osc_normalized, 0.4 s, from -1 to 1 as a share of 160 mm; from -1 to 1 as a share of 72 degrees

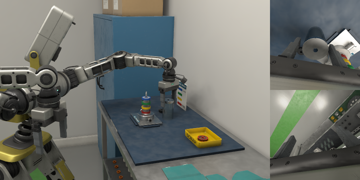R 339 -319 1036, 0 0 -100, 0 100 0, 110. L 525 408 958, 0 0 -100, -44 -90 0, 74. Base. Camera 874 -999 1440, -34 90 -28, 93 36 0

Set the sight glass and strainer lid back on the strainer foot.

[0.000, 0.000, 0.000, 0.000, 0.000, 0.000, -1.00, 0.000, 0.001, 0.004, 0.000, 0.000, 0.000, 0.38, 0.000, 0.000, 0.000]
